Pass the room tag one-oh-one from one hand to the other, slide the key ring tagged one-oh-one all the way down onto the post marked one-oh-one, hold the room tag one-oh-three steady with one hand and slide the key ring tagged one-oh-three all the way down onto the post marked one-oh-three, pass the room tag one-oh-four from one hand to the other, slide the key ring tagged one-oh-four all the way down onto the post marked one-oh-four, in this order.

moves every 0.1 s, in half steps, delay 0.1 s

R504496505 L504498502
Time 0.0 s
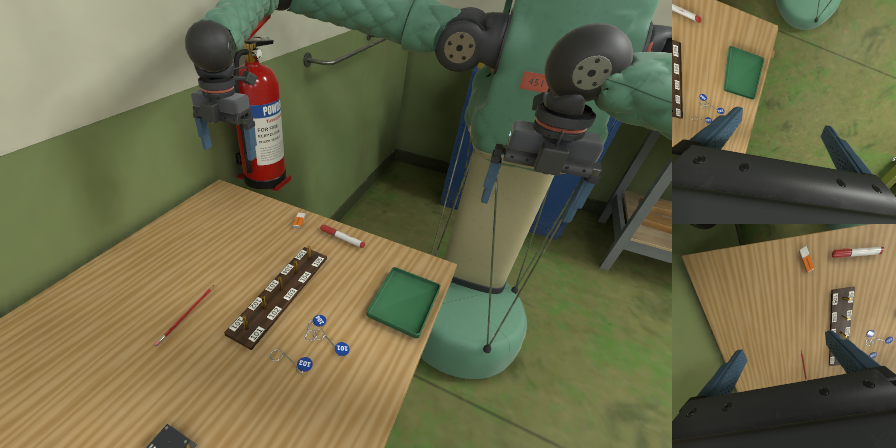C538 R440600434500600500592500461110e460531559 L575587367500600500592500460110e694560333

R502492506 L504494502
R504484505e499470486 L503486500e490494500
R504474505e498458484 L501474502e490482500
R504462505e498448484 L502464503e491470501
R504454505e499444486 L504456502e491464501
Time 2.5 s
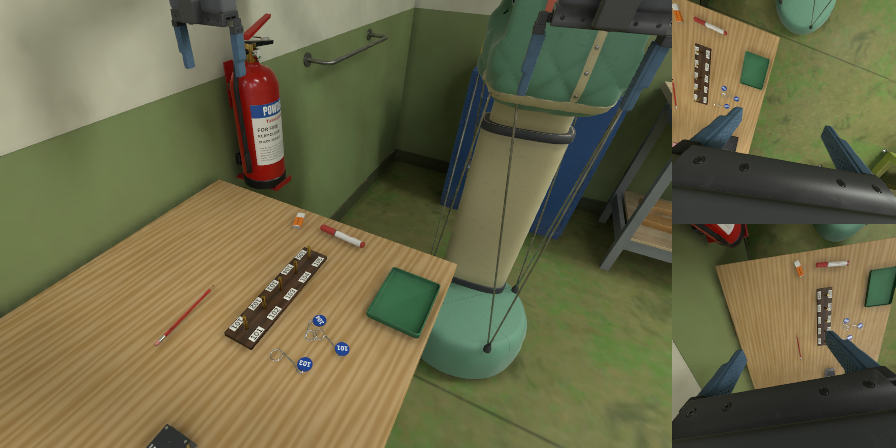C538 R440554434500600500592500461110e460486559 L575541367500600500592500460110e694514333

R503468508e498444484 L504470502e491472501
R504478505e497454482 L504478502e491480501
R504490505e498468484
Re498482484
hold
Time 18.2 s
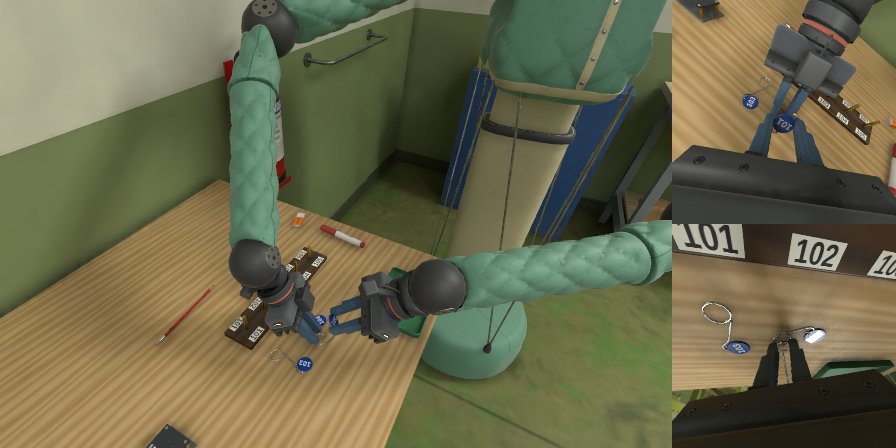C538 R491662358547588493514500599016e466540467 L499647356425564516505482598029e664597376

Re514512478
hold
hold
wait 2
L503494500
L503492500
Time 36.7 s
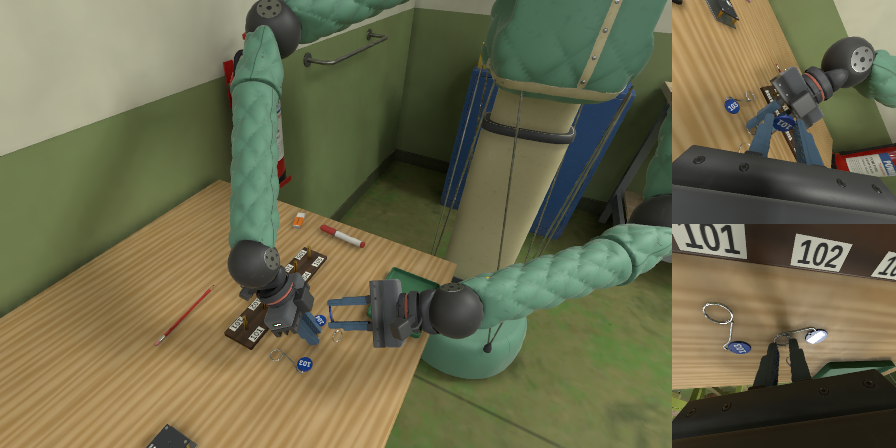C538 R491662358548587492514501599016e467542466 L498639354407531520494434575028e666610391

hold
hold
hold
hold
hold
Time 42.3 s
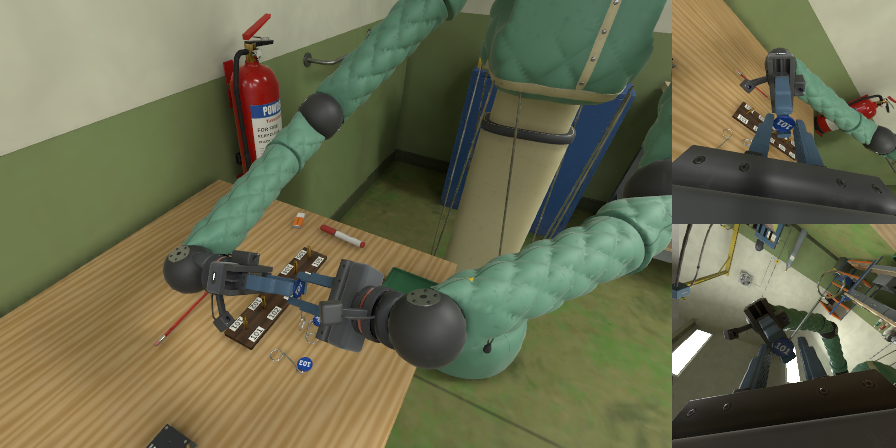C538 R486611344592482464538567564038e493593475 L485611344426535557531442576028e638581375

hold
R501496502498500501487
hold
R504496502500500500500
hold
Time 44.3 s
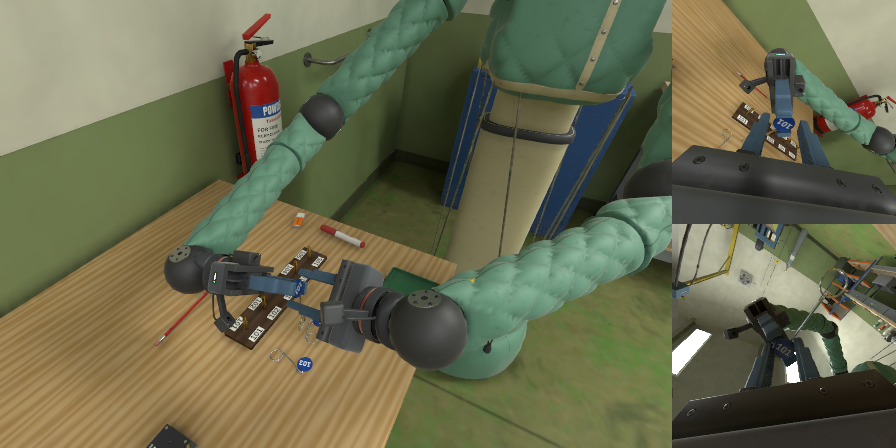C538 R486611344592482464538567564029e493592475 L486610344426535557531442576039e638582375

R484500509502500503500 L538480477495496494500
R476504508510502510500 L534482483491492487500
R469506505516504518500 L526490491487488482500
R468510504520506525500 L522490496485486479500
R470512502524506527500 L522492499485484476500e514476478
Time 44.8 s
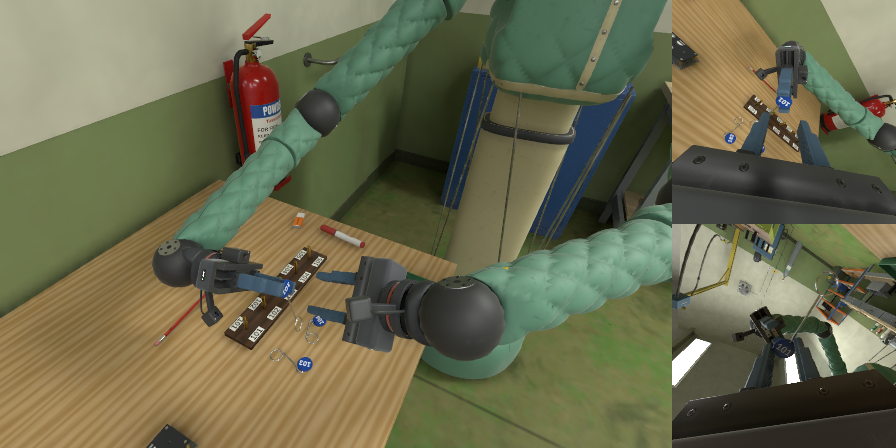C538 R480612345592491462534565568029e489589476 L493607339426545550521445581039e649581368

R467510502526508528500 L522492499484484475500e510470476
R467510499526508528500 L522492499482484476500e504468475
R468512501524506527500 L523490498484484477500
R467510502524506527500e478456476 L523492498486486478500
R467510502526506528500 L517492500489490481500
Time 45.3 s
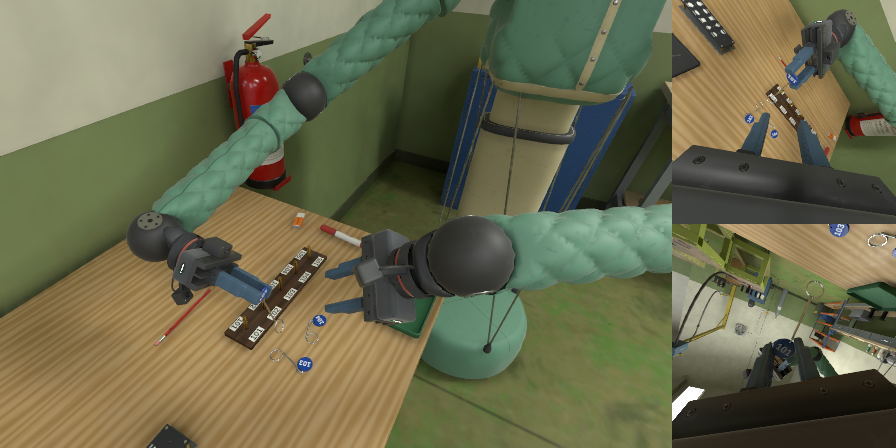C538 R471617345588523458524555580029e481580480 L498606339433567530497456590039e658574360

R465510503526506528500 L513494501492494489500
R465510503526506528500 L508496501496496495500
R465508503524508527500
R466510505526508528500
R465508506526506528500
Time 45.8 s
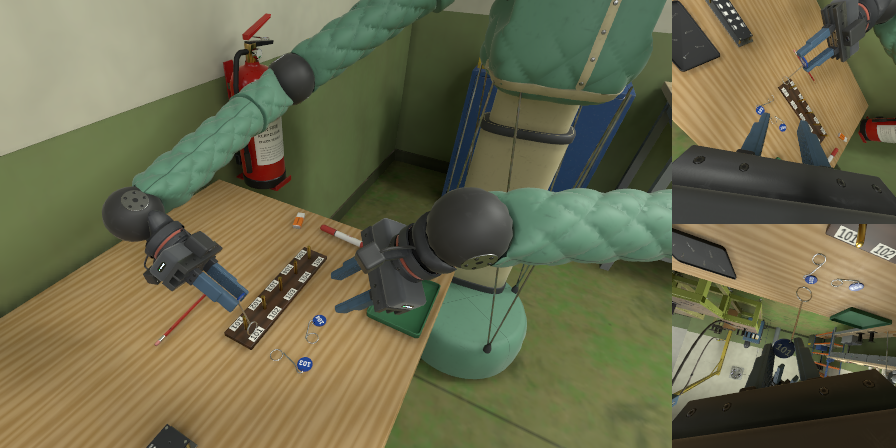C538 R461621345576554462517540590028e474569480 L501606338438575522487462592039e659570357

R465508506523506528500
R466510505523506528500e499466454
R469512505523508528500e500468453
R474512504523508528500e504474455
R476518505523510528500
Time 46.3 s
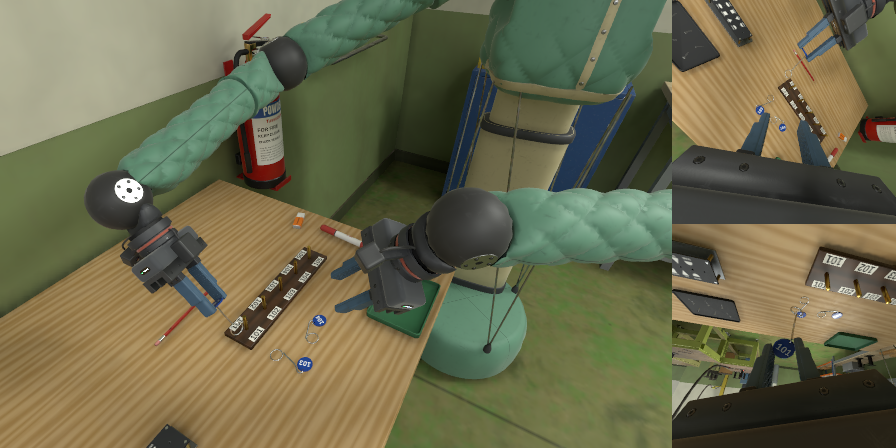C538 R451624346556578473515522596028e470560477 L501606338438575522487462592039e659570357

R479520505521510529500
R484522505520510530500
R488524504518512531500
R492528506517514530500
R492530506517514530500
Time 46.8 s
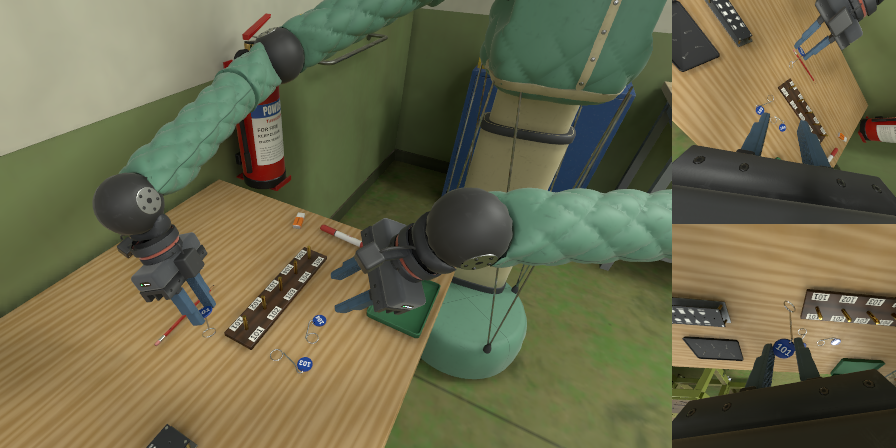C538 R444633347527595487522507597028e469555474 L501606338438575522487462592039e659570357

R495530504515512531500
R496532505514512529500
R498534504512510523500
R500534503509506516500
R503536500e527514456
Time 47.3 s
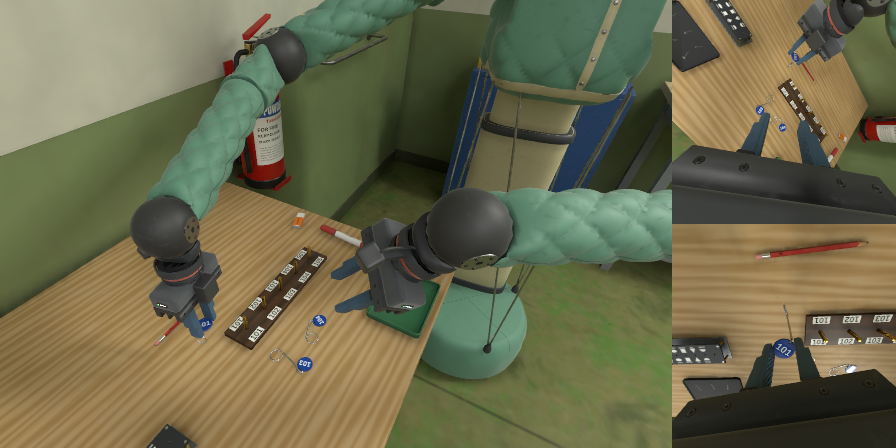C538 R442643348502600498531501595028e471556469 L501606338438575522487462592039e659570357

R504538502502502503500
R509536496
R519538491
R531538482
R543532471
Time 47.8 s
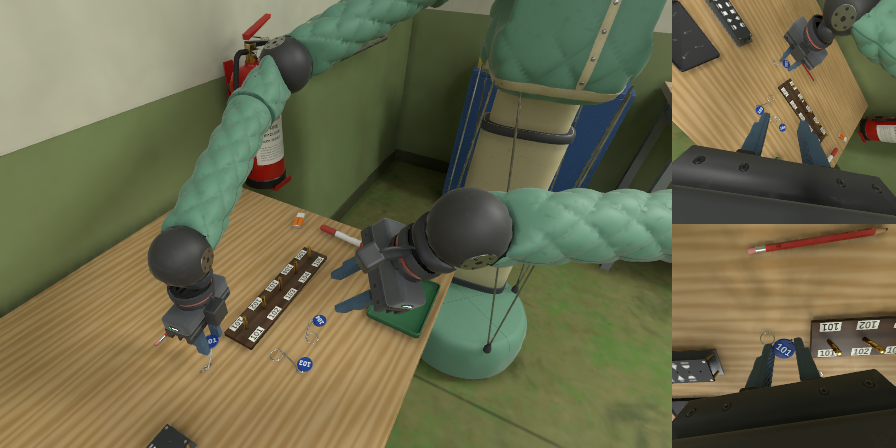C538 R444653347500600500532500595028e474559465 L501606338438575522487462592039e659570357

R550522466
R551512465
R551506465
R551502465
R550498466
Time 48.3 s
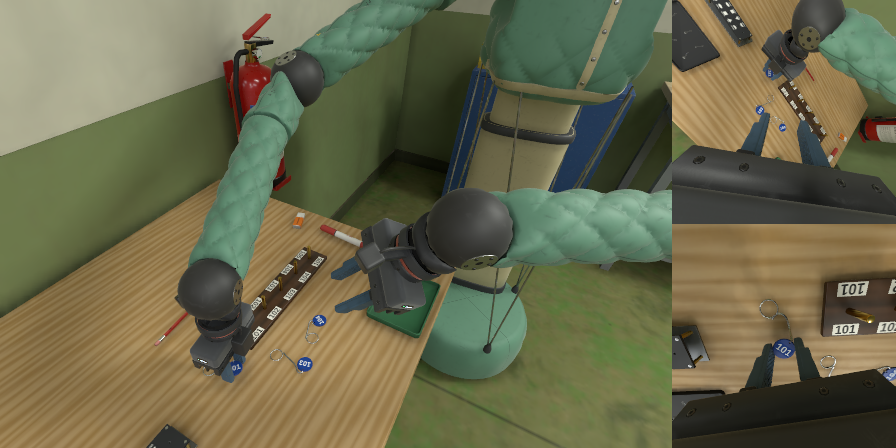C538 R457660336500600500532500595028e482564455 L501606338438575522487462592039e659570357

R553498464e543506439
R548500468
R545500470
R537500476
R530500480
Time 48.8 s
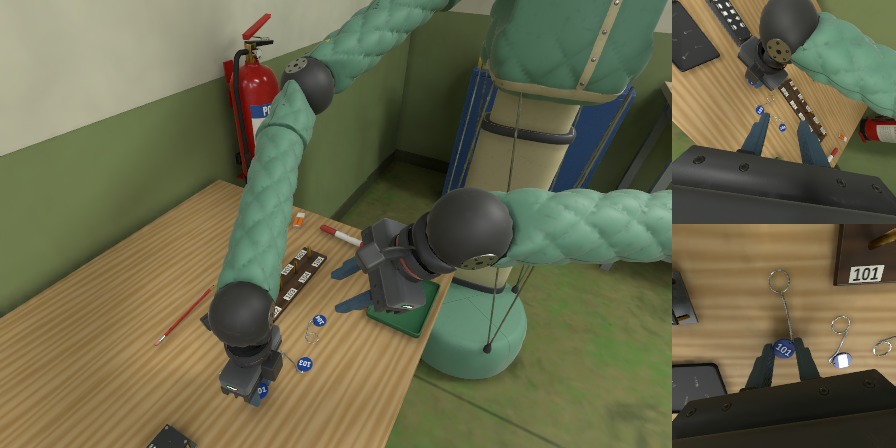C538 R470661327500600500532500595028e488565447 L501606338438575522487462592039e659570357

R527500483
R527502486
R522504489
R513508493498500501511
R508504497
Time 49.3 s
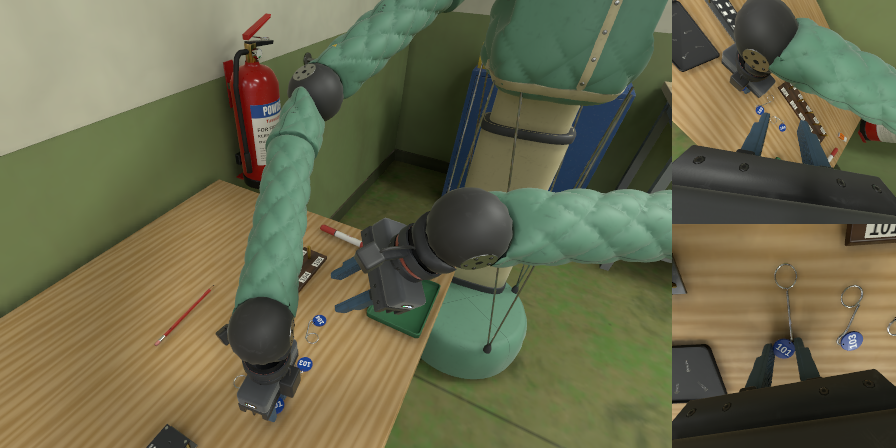C538 R476663323500600500532500595028e491566444 L501606338438575522487462592039e659570357

hold
hold
R502494503
R502484503
R498470504501502502500
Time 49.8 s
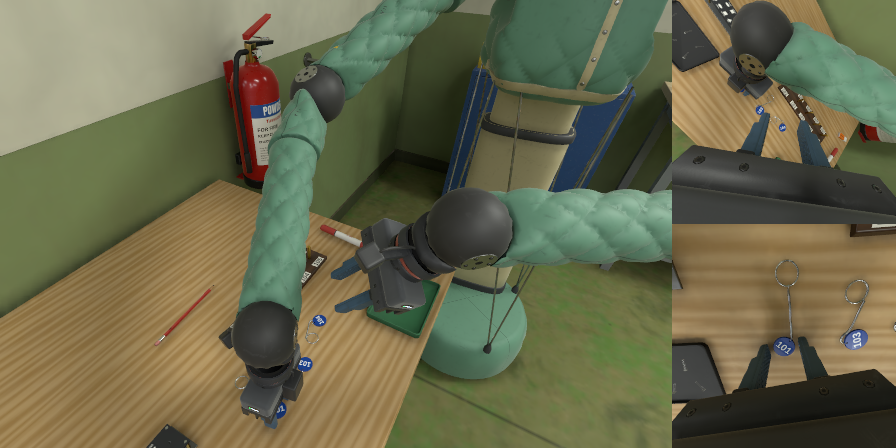C538 R476663322500600499532501595039e491567444 L501606338438575522487462592039e659570357

R482462516505510506500
R467462529508518511497
R457470539510524517500e497482490
R456482545511526519496e501484487
R454492548510524517500
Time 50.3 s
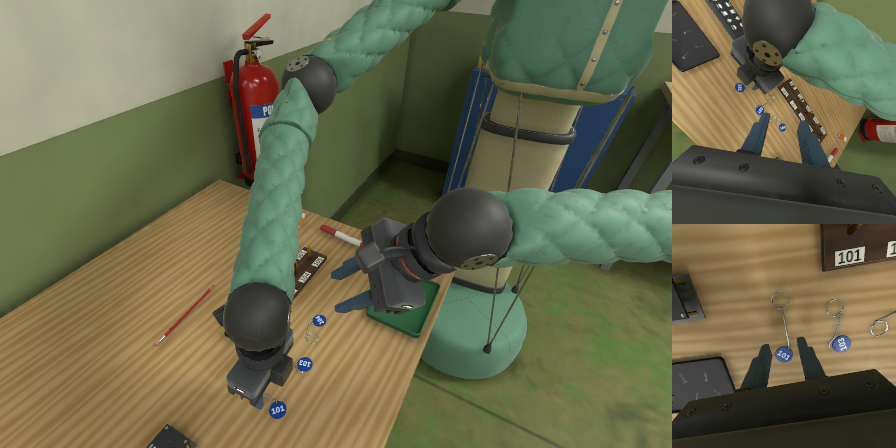C538 R469656328492600505544499590036e486562447 L501606338438575522487462592039e659570357

R459494545507522517500
R469496535508516514500
R482496520504510509500
R493494510502506506500
hold
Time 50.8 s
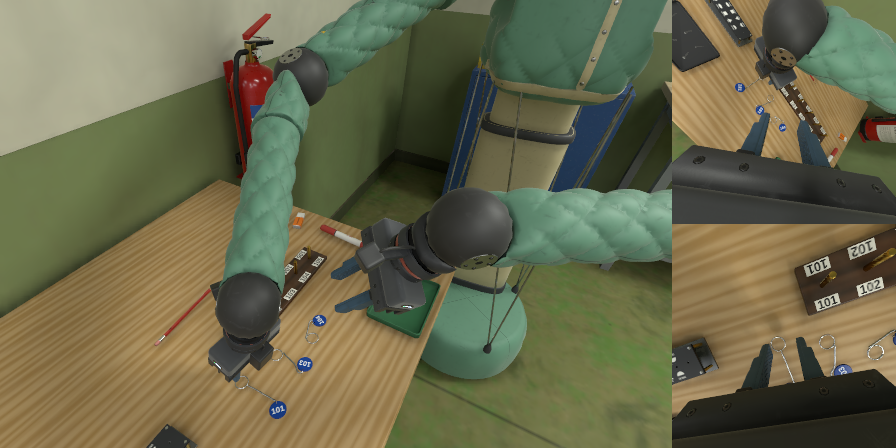C538 R459656338480597514559500581034e483560451 L501606338438575522487462592039e659570357

R502496503
hold
hold
hold
Re518496470
Re512476462
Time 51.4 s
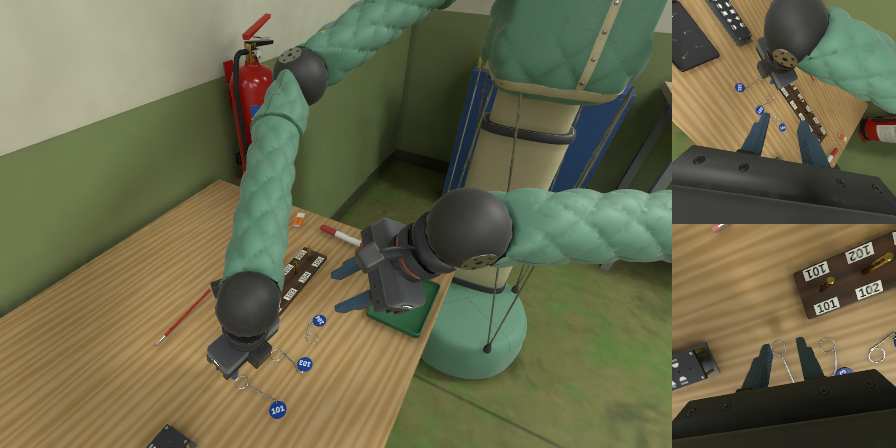C538 R459656338479597515560501580034e482559451 L501606338438575522487462592039e659570357

Re509466459
Re510462456
Re513464456
Re516466454
Re519468454
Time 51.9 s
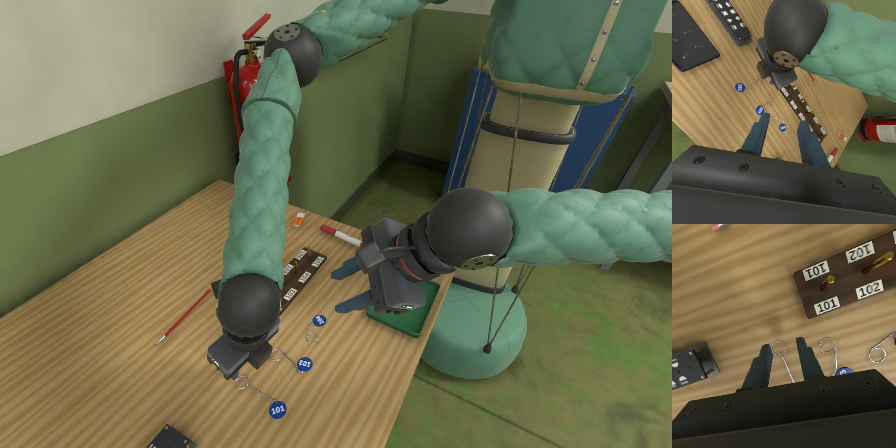C538 R459656338479597515560501580034e480549447 L501606338438575522487462592039e659570357

Re521470450
Re524474451
Re526476451
Re530478449
Re532476449
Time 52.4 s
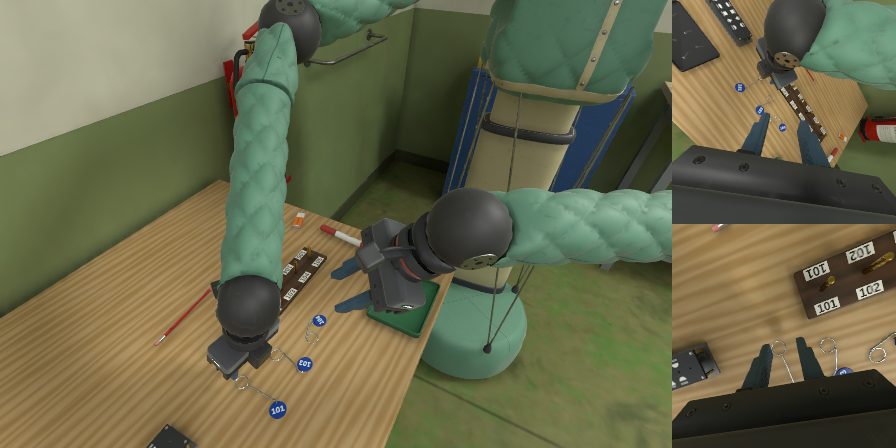C538 R459656338479597515560501580034e480536440 L501606338438575522487462592039e659570357

Re534482451
Re535488453
Re536492451
Re540492449
Re542492449
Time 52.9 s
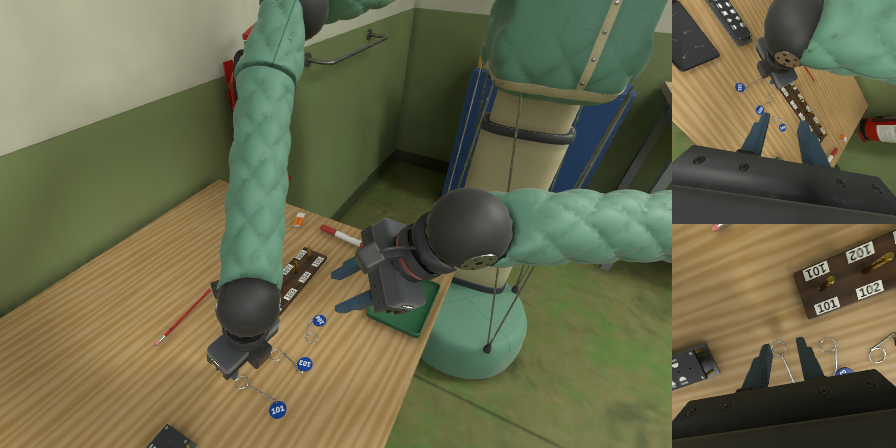C538 R459656338479597515560501580034e485521430 L501606338438575522487462592039e659570357

Re542498452
Re543502454
Re541510458
hold
hold
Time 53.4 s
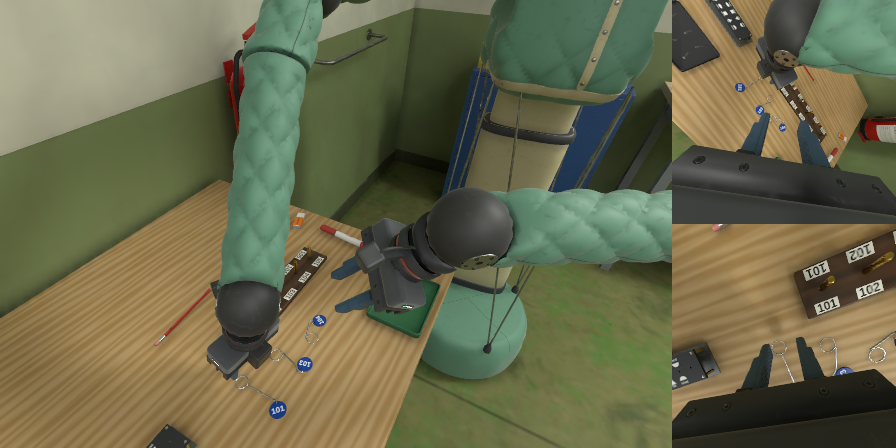C538 R459656338479597515560501580034e490514422 L501606338438575522487462592039e659570357

hold
hold
hold
R499504498
R494514495e519572489
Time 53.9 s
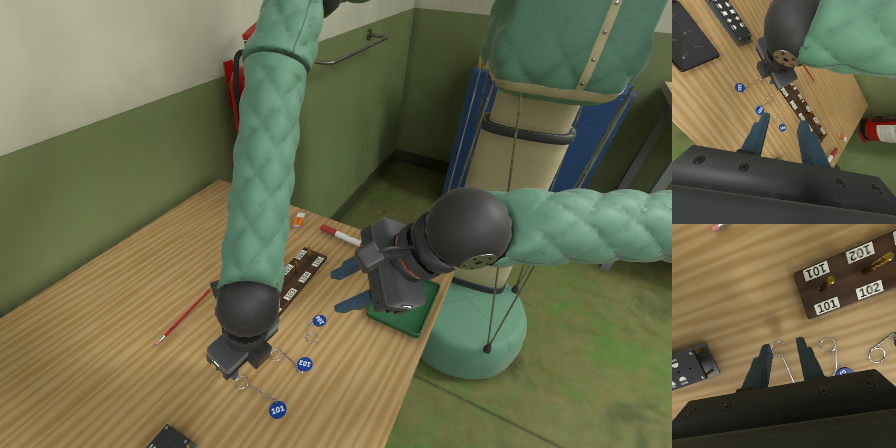C538 R458656338479597515560500580034e491514422 L501606338438575522487462592039e659570357

R493522493500502500500e518590494
R493526493e519596496 L501496502
R494524499501500502500e524584495
R500514503e521568495
R503502500e523552491
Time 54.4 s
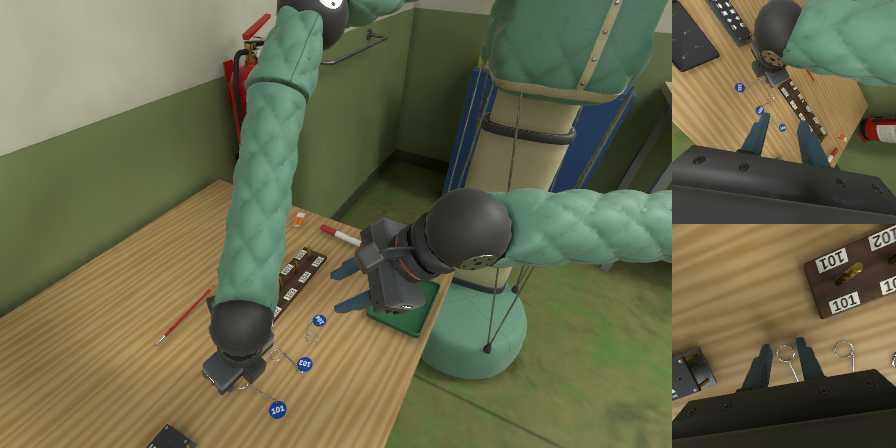C538 R456663336479597516560500580034e491526423 L500606338438575522487462592039e659570357

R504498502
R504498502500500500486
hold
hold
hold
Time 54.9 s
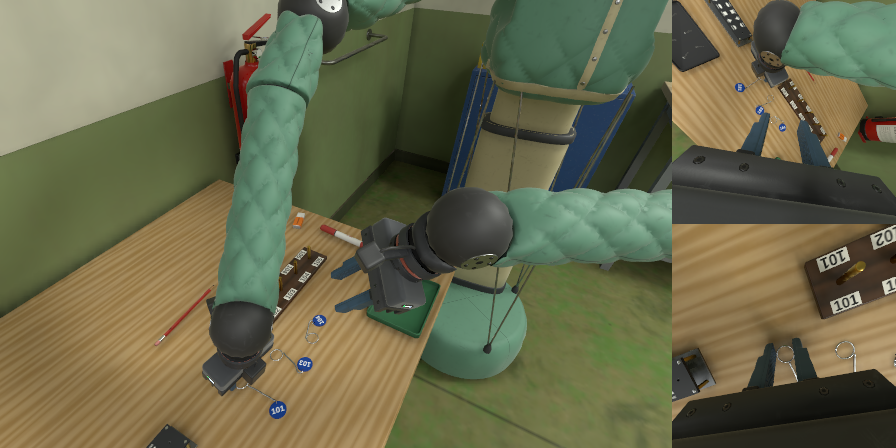C538 R456663336479597516560500580024e491527424 L501606338438575522487462592039e659570357

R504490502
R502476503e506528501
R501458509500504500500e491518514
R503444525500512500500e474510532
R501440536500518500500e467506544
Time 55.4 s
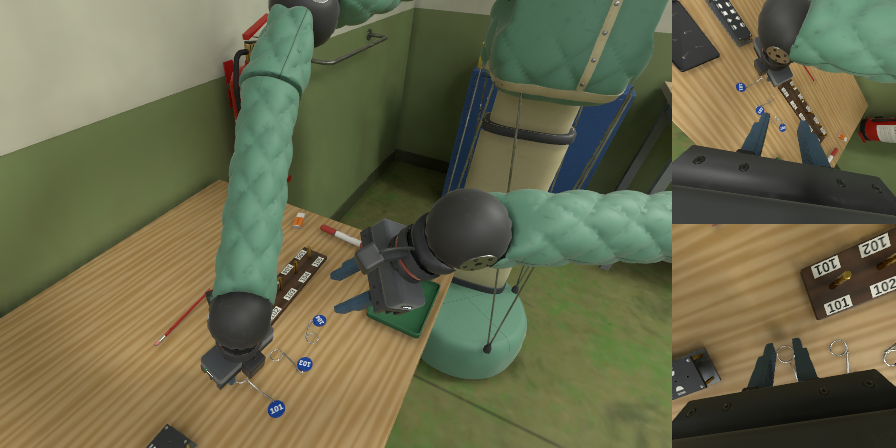C538 R456656338480597517563500577025e485524430 L501606338438575522487462592039e659570357

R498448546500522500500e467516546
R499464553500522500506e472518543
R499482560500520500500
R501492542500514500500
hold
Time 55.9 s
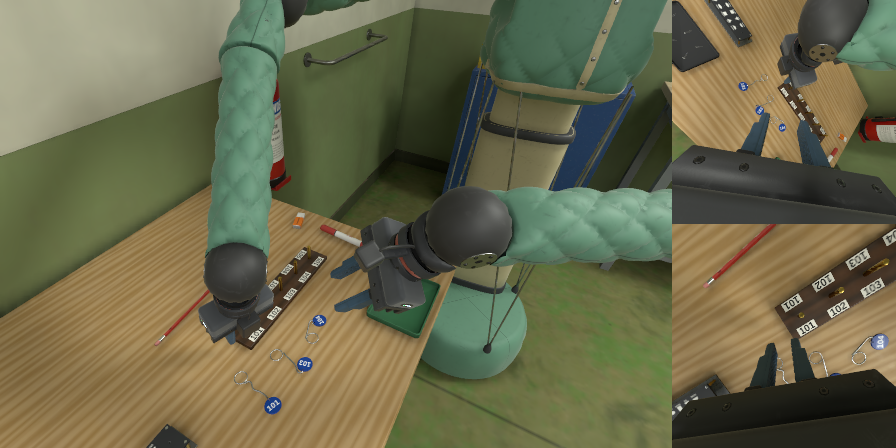C538 R455649351483597519576500565021e474521444 L501606339438575522487462592039e659570357

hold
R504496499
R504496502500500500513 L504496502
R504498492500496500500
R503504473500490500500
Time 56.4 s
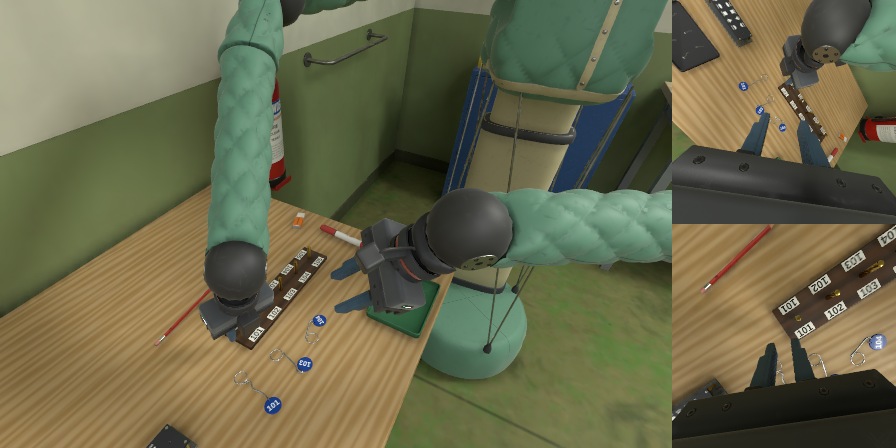C538 R456649350483597519576500565034e474521444 L501606338438575522487462592039e659570357

R504514458500486500500 L502496503
R505524449500484500500
R505522456498486501500
R504512472500490503500
R503504488
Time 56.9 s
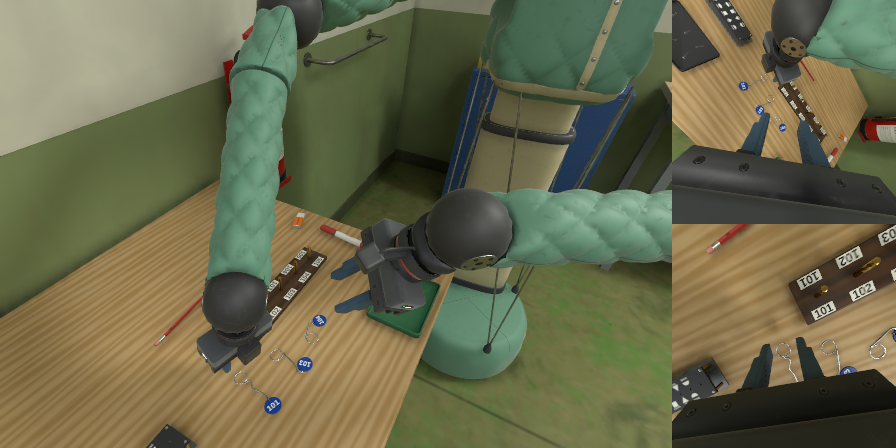C538 R456655340481597518568500573034e481528436 L501606338438575523487462592039e659570357

R502498499498498501500
R501494502
hold
hold
R503496500
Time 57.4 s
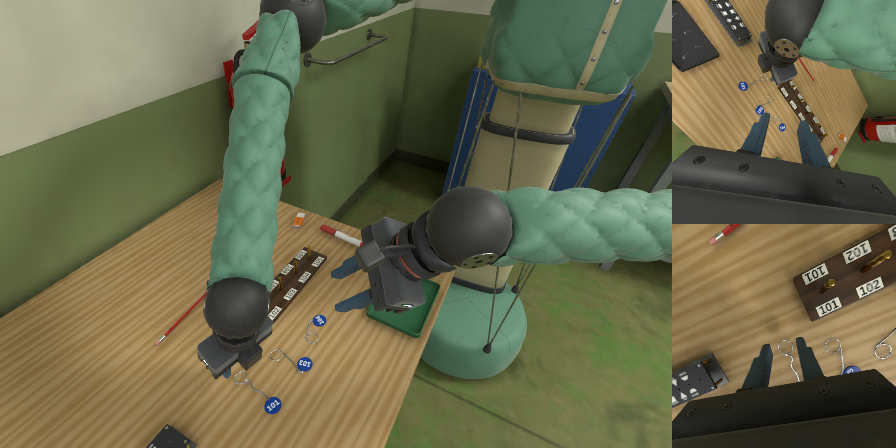C538 R456656338481597517567500575034e482530435 L501606339438575522487462592039e659570357

hold
hold
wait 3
R501494502
hold
hold
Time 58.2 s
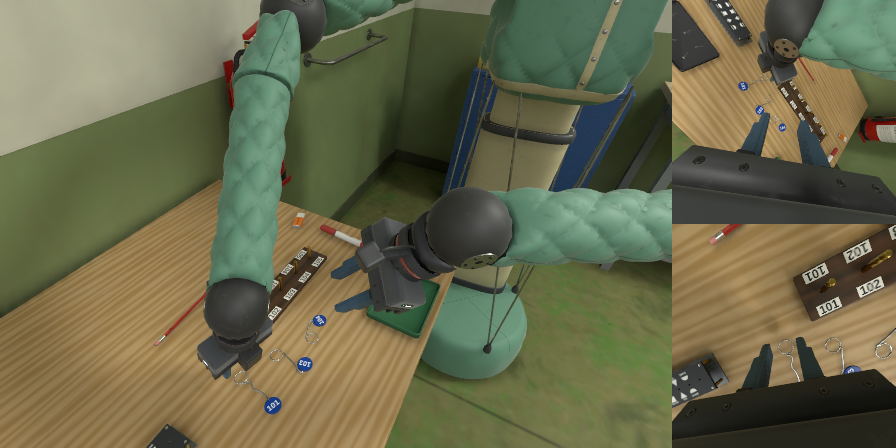C538 R456655338481597517567500575034e482530435 L501606339438575522487462592039e659570357

R502498503500498500500
R501506502500494500500
R501516502500490500500e532536472
R501524502500488500500
R502526499501488502500
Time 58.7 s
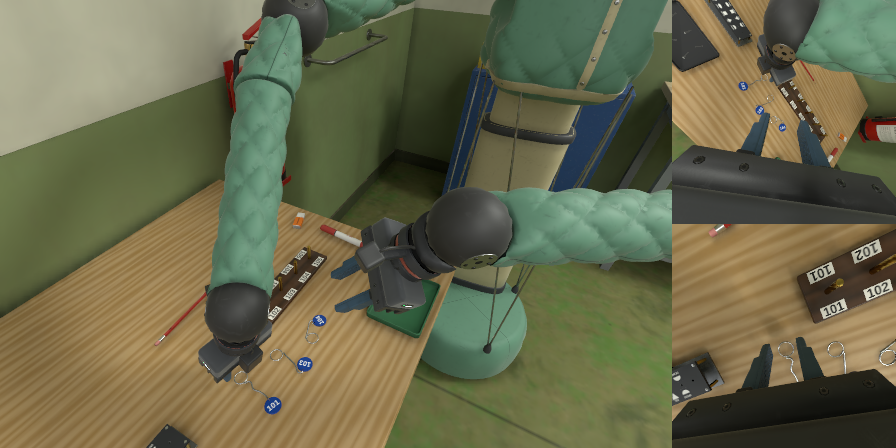C538 R455660338480597516562500579034e484532434 L501606339438575522487462592039e659570357

R502522503
R504512502
R500502503
hold
hold
